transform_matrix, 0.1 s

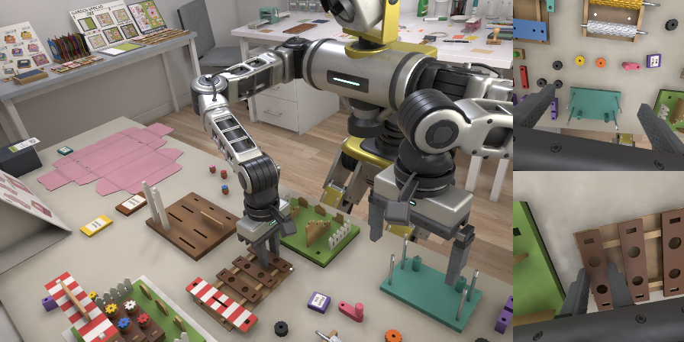R 431 60 23, 0 0 -100, 99 12 0, 25. L 380 344 197, 0 0 -100, 0 -100 0, 110. Base. Camera 770 544 617, -48 -69 -54, -77 63 -12
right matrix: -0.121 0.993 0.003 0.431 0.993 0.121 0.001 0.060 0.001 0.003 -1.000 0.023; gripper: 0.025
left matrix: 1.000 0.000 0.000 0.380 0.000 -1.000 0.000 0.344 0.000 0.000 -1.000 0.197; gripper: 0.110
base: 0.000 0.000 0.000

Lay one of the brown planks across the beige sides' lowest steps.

right matrix: -0.121 0.993 0.004 0.429 0.993 0.121 0.001 0.059 0.001 0.004 -1.000 0.053; gripper: 0.000
left matrix: 1.000 0.000 -0.001 0.380 0.000 -1.000 0.000 0.344 -0.001 0.000 -1.000 0.198
